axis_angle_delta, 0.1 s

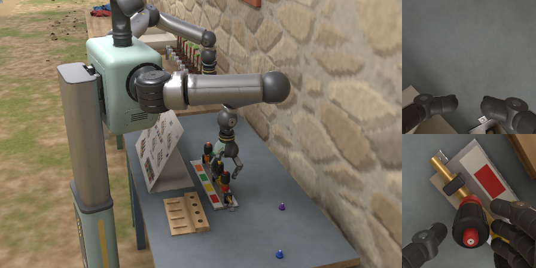R 376 -146 114, 0 -1 -100, -69 72 -1, 45, tips 0 -32 145, 23 30 147, 0 31 147, -23 30 146. L 559 345 198, 1 0 -100, 63 -77 1, 20, tips 0 20 129, 23 -102 129, 0 -18 130, -23 -102 129. Base. Camera -346 -1374 1006, 40 80 -45, 89 -45 0

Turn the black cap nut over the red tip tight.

right position: 0.1 0.0 0.1; rotation: 0.00 0.01 1.00 26.9; thumb: 0.0 0.0 0.0; index: 0.0 0.0 0.0; middle: 0.0 0.0 0.0; ring: 0.0 0.0 0.0
left position: 0.0 0.0 0.0; gripper: 2.0; thumb: 0.0 0.0 0.0; index: 0.0 0.0 0.0; middle: 0.0 0.0 0.0; ring: 0.0 0.0 0.0
base: 0.0 0.0 0.0
